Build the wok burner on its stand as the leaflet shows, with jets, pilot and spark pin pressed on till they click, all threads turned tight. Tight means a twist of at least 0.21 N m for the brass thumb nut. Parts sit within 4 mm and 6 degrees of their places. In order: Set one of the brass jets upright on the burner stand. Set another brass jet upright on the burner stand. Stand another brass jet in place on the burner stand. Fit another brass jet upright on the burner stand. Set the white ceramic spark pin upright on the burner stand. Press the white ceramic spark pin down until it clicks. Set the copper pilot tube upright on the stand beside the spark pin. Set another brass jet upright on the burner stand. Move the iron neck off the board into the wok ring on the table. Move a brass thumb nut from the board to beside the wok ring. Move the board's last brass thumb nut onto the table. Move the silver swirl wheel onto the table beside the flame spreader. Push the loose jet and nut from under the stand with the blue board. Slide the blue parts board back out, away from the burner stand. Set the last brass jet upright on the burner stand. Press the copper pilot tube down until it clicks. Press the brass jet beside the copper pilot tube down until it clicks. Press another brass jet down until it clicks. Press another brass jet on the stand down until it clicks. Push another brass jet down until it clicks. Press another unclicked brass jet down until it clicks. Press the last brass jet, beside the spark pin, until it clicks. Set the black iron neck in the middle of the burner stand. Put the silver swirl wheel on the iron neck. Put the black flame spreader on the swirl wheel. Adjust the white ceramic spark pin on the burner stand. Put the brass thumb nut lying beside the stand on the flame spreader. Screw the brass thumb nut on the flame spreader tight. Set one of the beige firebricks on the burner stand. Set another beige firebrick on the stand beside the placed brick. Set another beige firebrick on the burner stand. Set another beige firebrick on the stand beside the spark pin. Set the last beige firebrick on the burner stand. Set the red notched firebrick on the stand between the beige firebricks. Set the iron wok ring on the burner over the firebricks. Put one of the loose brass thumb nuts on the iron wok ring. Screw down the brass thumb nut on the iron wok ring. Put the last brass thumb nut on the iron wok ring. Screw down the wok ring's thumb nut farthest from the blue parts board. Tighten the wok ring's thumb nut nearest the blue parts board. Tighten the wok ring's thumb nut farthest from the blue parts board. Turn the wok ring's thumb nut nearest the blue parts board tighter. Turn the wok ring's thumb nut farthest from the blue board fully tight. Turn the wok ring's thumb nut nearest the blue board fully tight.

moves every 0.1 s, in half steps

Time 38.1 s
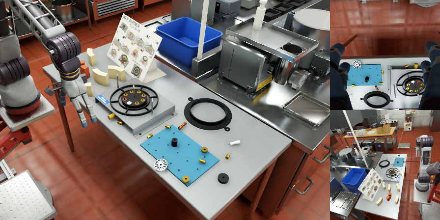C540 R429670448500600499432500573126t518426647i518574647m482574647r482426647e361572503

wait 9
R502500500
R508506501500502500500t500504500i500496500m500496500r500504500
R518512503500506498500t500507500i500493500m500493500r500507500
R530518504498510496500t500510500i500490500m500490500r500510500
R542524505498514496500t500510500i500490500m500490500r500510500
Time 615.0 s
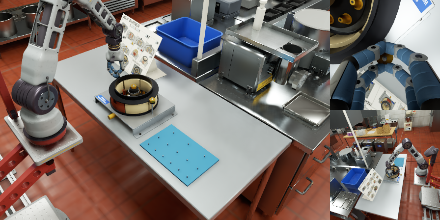C540 R443715579500600500400500509000t521497645i518504646m482502645r482498645e410585524

R500498500500604500500t498518489i500471481m500473483r500527483
R500498498500604500500t498519489i500469480m500472482r500528482
R500498498500602500500r500528481
R500498498500602500500
R500498498500602500500
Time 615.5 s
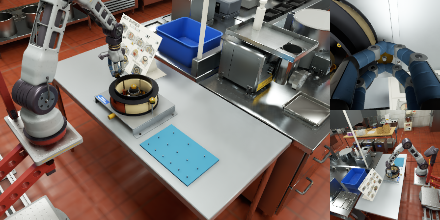C540 R443715579500600500449500586000t521498645i518505646m482502645r482497645e410585524

R500498498500602500500
R500498498500604500500
R498498498500596500500m500472481
R498498498498560500500i500468479
R498498498498522500500t497518489i500469480m500473482r500528482
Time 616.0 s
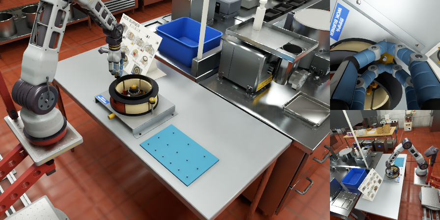C540 R443715579500600500521500598000t521498645i518505647m482502645r482497645e410585523

R498498498500504500500
Rr500527482
Rt498517490i500469481m500474483
Rt498510494i500478487m500482489r500518489
Rt498496499i500497495m500500497r500500497
Rt498486501i500510499m500513501r500487501
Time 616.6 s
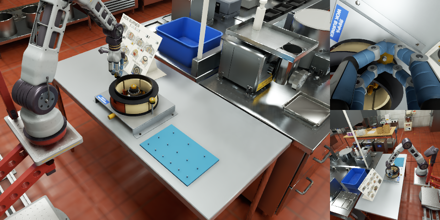C540 R443716579500600500522500598000t521496644i518505645m482504645r482496645e410585523

Rt498484502i500513500m500515501r500485501
R498496500t498485502i500513501m500516502r500485502
Rt499494501i500509501m500512501r500491501
Rt499500501i500502501m500504501r500498501
Rt500502500m500499500r500501500
Rt500502500i500498500m500496500r500502500
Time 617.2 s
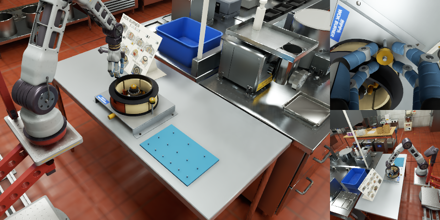C540 R443715579500600500521500598021t518482647i518519647m482521647r482481647e410584523

R500500500500494500500r500502500
R500500500500458500500
R500500500500420500500
R500500500500400500500
R500500500500398500500
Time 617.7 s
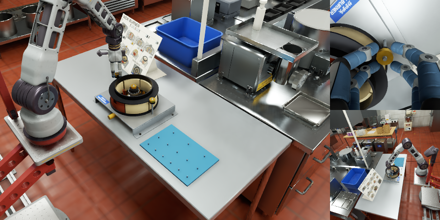C540 R443715579500600500473500596019t518483647i518518647m482517646r482483647e410584523

R500500500500398500500
R500500500500396500500
R500500500500396500500
R500500500500398500500
R500500500500398500500
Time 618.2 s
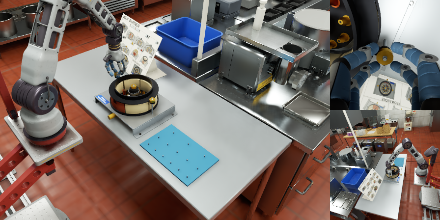C540 R443715579500600500409500543019t518483647i518518647m482517646r482483647e410584523

R500500500500396500500
R500500500500396500500
R500500500500404500500
R500500500500440500500
R500500500500478500500
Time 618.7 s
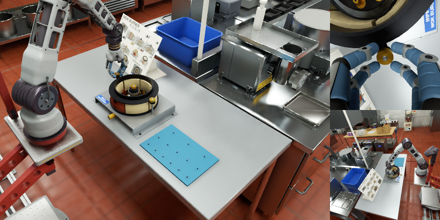C540 R443715579500600500411500454019t518483647i518518647m482517646r482483647e410584523

hold
hold
Rt500502500i500498500m500499500r500502500
Rt500505500i500495500m500496500r500505500
Rt500505500r500505500
Rt500505500i500495500m500496500r500505500
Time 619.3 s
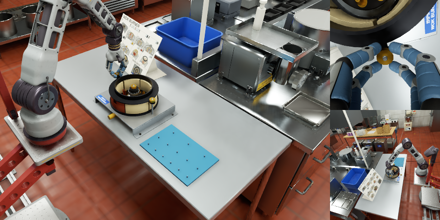C540 R443715579501600500412500452011t518487647i518514647m482514646r482487647e410584523

Rt500505500i500495500m500495500r500506500
Rt500505500i500495500r500506500
Rt500506500i500495500m500495500r500506500
Ri500494499m500495500r500506499
Ri500494499m500495500
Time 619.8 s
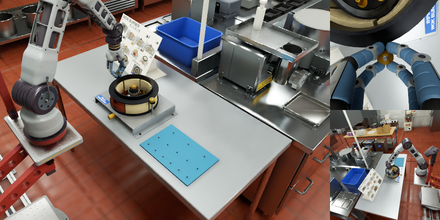C540 R443715579501600500412500452000t519493648i518509647m482509647r482492648e410584523

Rt500504498i500497498m500497499
Rt500512494i500485493m500486493r500516492
Rt500520489i500474485m500475485r500528484
Rt499524486i500467480m500468480r500534478
Rm500471482r500530480
Ri500471481
Rt498517490i500473484m500476485r500526484
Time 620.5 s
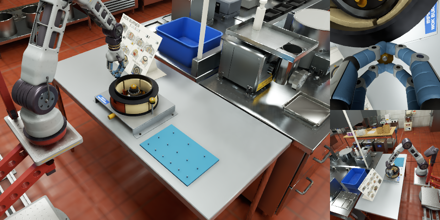C540 R443716579501600500412500452000t521498645i518505645m482503645r482498645e410585524

R500496500500504500500t498513493i500479489m500482490r500520489
R500496500500530500500t498514492i500478487m500480488r500521487
R500498500500558500500t498513493i500479488m500482489r500520488
R500498498500572500500
R500496498500574500500
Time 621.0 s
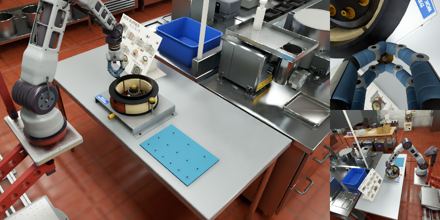C540 R443715579500600500400500492000t521498645i518505646m482504645r482498645e410585524

R500496498500574500500t498515492i500477487m500480488r500522487
R500498498500574500500t498517490i500474485m500477486r500524485
R500498498500572500500t497519489i500472482m500475484r500527482
R500496498500572500500t497520488i500470481m500473483r500528481
R500496498500574500500
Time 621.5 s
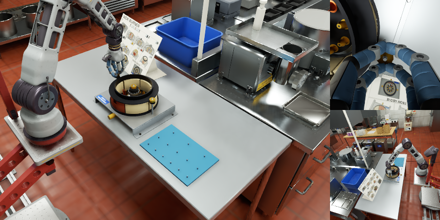C540 R443715579500600500414500551000t521498645i518505646m482504645r482498645e410585524

R500496498500574500500
R498496498500574500500m500473482
R498496498500570500500
R498496498500544500500
R498496500500516500500
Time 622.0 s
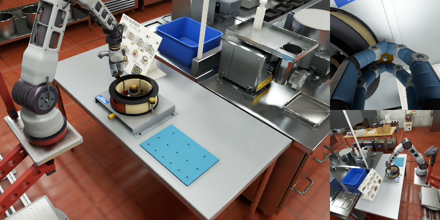C540 R443715579500600500458500591000t521498645i518506646m482504645r482498645e410585524

hold
hold
hold
hold
hold
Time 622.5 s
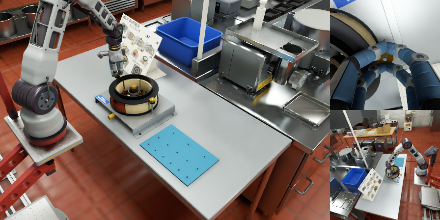C540 R443715579500600500458500591000t521498645i518506646m482504645r482498645e410585524

hold
hold
R498496498500510500500
R498498498500522500500
R498496500500528500500
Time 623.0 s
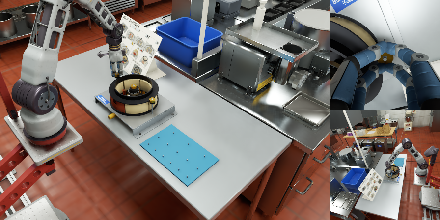C540 R443716579500600500468500595000t521498646i518505646m482504645r482499645e410585524

R498496500500528500500r500528481
R498496500500528500500
R498496500500526500500
R498498500500518500500
R498498500
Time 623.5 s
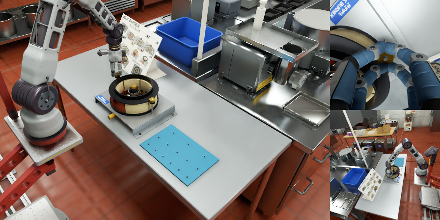C540 R443715579500600500488500599000t521496646i518505646m482507646r482501644e410585524

Rm500469481
hold
hold
hold
hold
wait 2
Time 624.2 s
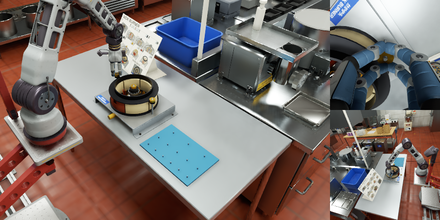C540 R443715579500600500488500599000t521496646i518505646m482507646r482501644e410585524

R498498500500514500500
R498498500500526500500
R498498500502520500500
Rr500524483
hold
Rm500467479
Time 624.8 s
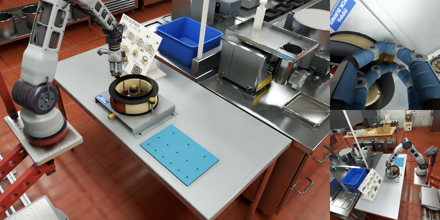C540 R443715579500600500499500600000t520495647i518504646m482509647r482503644e410584523

hold
R500498502500502500500
hold
hold
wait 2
R498498502502516500500
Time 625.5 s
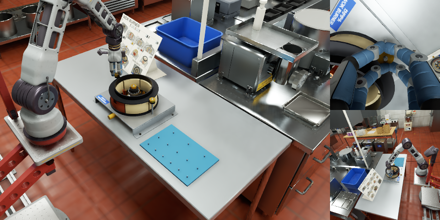C540 R443715579500600500500500600000t520495647i518504646m482509647r482503643e410585524

R498498502502528500500
R500498502500522500500
Rt498524486
Rr500522484
hold
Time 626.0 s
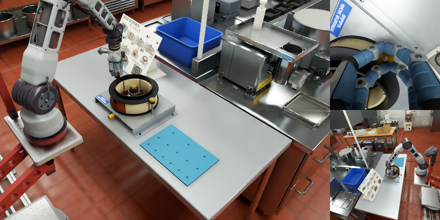C540 R443715579500600499512501599000t520494647i518503646m482510647r482504643e410585524

Ri500473482m500466480r500521485
Rt498515491i500483488m500476487r500511491
Rt499497497i500503497m500496496r500490500
Rt499485499i500518500m500511499r500475503
Rt499484500i500521502m500514500r500472504
Ri500524504m500513502r500468506
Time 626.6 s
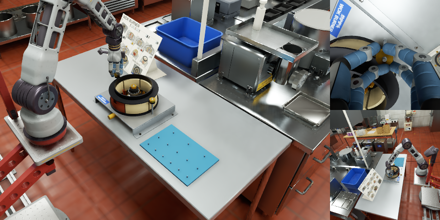C540 R443716579500600500512500599007t519482646i518505642m482516646r482499640e410585524

Rt499495501i500526505r500466508
Ri500510501r500472504
R498502498500498500500i500499500r500497501
R500500498500484500500r500507500
R500500500500470500500r500511500
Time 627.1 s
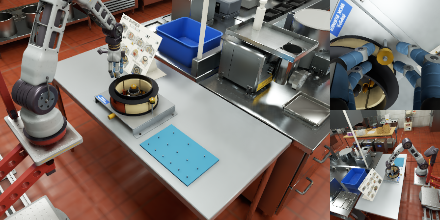C540 R443715579500600500508500600032t518477647i518525647m482523647r482470647e410584523

R500500500500464500500
R500500500500466500500
R500500500500478500500
hold
hold
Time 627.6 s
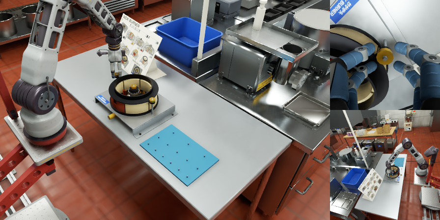C540 R443715579500600500485500599031t518477647i518523647m482523647r482477647e410584523

hold
Rr500500499
Rt500497500i500502500m500503500r500497499
Ri500503500m500504500r500496500
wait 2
Rr500497500
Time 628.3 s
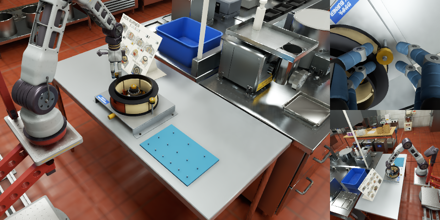C540 R443715579501600500485500599036t518474647i518526647m482526647r482475647e410584523

hold
R500500500500482502500r500497500
R500500500500444502500
R502500500502416500500
R502502500502404500500r500497501
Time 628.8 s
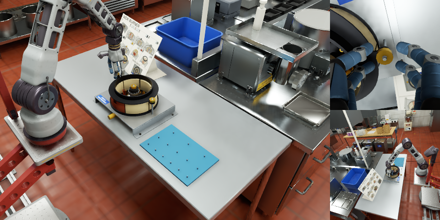C540 R443715579500600500444500583036t518474647i518526647m482527647r482473646e410584523

R500500500500402500500
R500500500500402500500r500501500
R500500500500404500500
R500500500500404500500
R498500504500404500500
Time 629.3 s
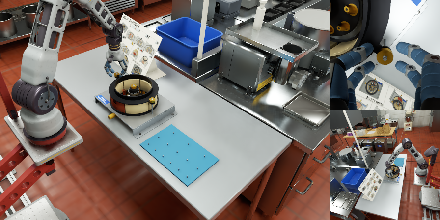C540 R443715579500600500400500508036t518474647i518526647m482527647r482473647e410584523

R495500512500404500500
R489500517500402500500
R483500515500402500500
R485500511500422500500
R492500507500460500500
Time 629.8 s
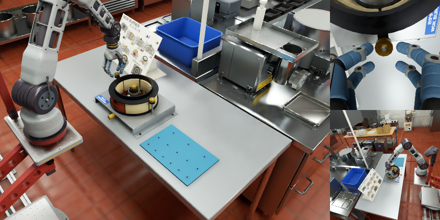C540 R440715583500600500424500435036t518474647i518526647m482527647r482473647e409585525

hold
hold
Rt500502500i500498500m500498500r500501500
R500500500500504500500t500506500i500495500m500495500r500505500
R500500500500506500500i500495500m500494500
Rt500506500i500495500m500494500r500505500
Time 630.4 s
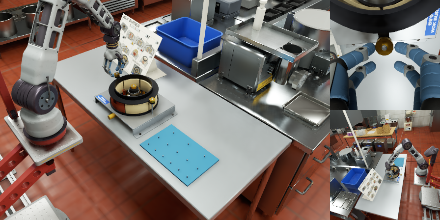C540 R440715583500600500424500435028t518478647i518523647m482523647r482476647e408585525

R502500500500502500500t500501500i500495500m500494500r500505500
Ri500495500m500494500r500505500
R500500500i500499500m500494500r500505500
Rm500494500r500505500
Rm500494500r500505500
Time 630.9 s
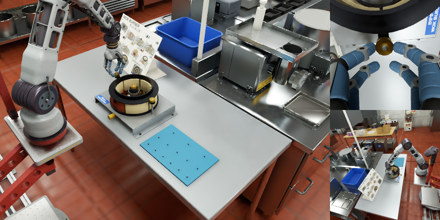C540 R440715583500600500423500436026t518479647i518521647m482514647r482483647e409585525

Rm500494500r500505500
Rm500494500r500505500
Rm500494500r500505500
Rm500495500r500505500
Rr500505500
